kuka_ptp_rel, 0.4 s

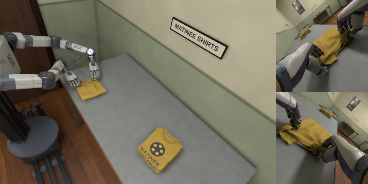R joints 74 -16 -106 73 44 -116 142, 499 97 18, 23 -16 -96, 59 -76 27, 5, tips 17 40 122, 21 59 125, 4 61 125, -12 57 122, -27 58 109. L joints 62 40 -70 62 124 -61 -74, 624 182 24, 0 -29 -96, -23 93 -28, 49, tips 16 -15 124, 21 -78 126, 4 -79 125, -13 -80 122, -27 -81 110. Torso joints 655. Base. Camera 785 -989 1026, 15 69 -71, 99 -14 8

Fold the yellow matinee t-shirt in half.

R: PTP_REL {A1 0.01, A2 0.01, A3 0.01, A4 0.14, A5 0.01, A6 -0.10, A7 0.09}
R: GRIP(0.0)
L: PTP_REL {A1 3.36, A2 -0.36, A3 -2.80, A4 0.93, A5 -3.74, A6 -1.09, A7 5.77}
L: GRIP(48.9)
